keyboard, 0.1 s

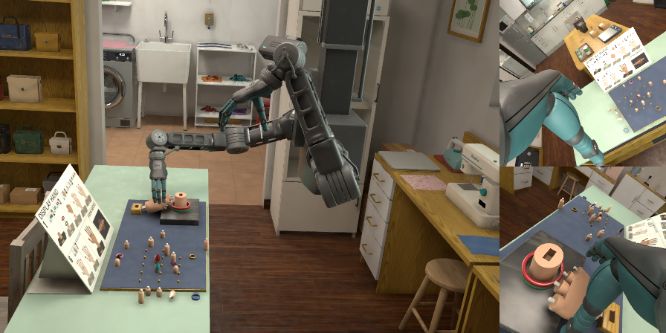R -287 887 1971, 9 100 1, 10 0 -99, 96, tips 15 -22 118, 21 116 119, 4 117 120, -13 117 115. L 14 418 1413, 0 100 0, 100 0 7, 96, tips 15 12 123, 21 -106 124, 4 -106 125, -13 -107 122. Base. Camera 980, 2 35 94, 100 -7 0

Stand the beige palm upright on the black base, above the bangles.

R> d1 f6
